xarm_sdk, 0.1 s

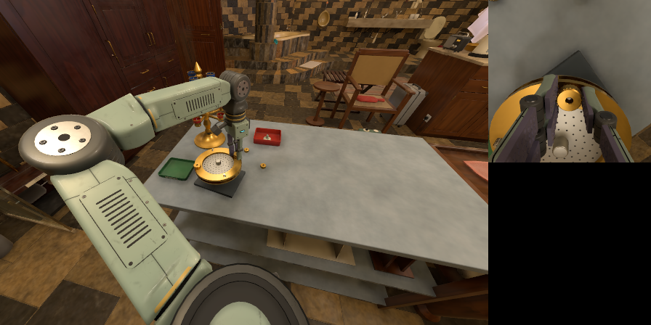R 713 -3 119, 0 0 -100, -88 -47 0, 23. Base. Head -3 44. Camera 238 -5 525, 72 -4 -69, -5 -100 0
arm.set_servo_cartesian([712.9, -2.9, 119.4, 180.0, 0.1, -62.0])
arm.set_gripper_position(166)
base.move(0.0, 0.0, 0.0)
head.move(-3.1, 43.9)

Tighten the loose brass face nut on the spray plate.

arm.set_servo_cartesian([712.9, -1.9, 119.4, 180.0, 0.1, -61.9])
arm.set_gripper_position(0)
head.move(-3.2, 43.9)
